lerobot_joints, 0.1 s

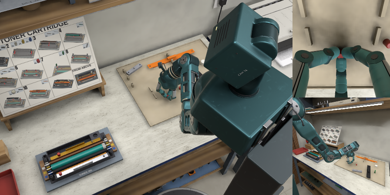R joints 44 24 83 40 -101 102, 442 -248 24, 0 -1 -100, -72 -69 1, 5, tips 0 -12 151, 8 5 151, -10 6 151. Torso joints 660. Base. Camera -147 478 1252, 42 -42 -80, -68 -73 3
{"j1.pos": 43.6, "j2.pos": 23.6, "j3.pos": 82.7, "j4.pos": 40.5, "j5.pos": -100.8, "j6.pos": 102.4, "grip.pos": 4, "thumb_x.pos": 0.0, "thumb_y.pos": -12.0, "thumb_z.pos": 151.1, "index_x.pos": 8.4, "index_y.pos": 4.9, "index_z.pos": 150.5, "middle_x.pos": -9.8, "middle_y.pos": 5.6, "middle_z.pos": 150.8, "t1.pos": 659.6, "forward.pos": 0.0, "left.pos": 0.0, "turn_left.pos": 0.0}

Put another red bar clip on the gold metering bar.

{"j1.pos": 43.3, "j2.pos": 23.9, "j3.pos": 86.1, "j4.pos": 40.9, "j5.pos": -103.4, "j6.pos": 105.0, "grip.pos": 4, "thumb_x.pos": 0.0, "thumb_y.pos": 6.1, "thumb_z.pos": 140.0, "index_x.pos": -12.1, "index_y.pos": -7.1, "index_z.pos": 135.0, "middle_x.pos": 12.2, "middle_y.pos": -7.4, "middle_z.pos": 134.8, "t1.pos": 659.6, "forward.pos": 0.0, "left.pos": 0.0, "turn_left.pos": 0.0}
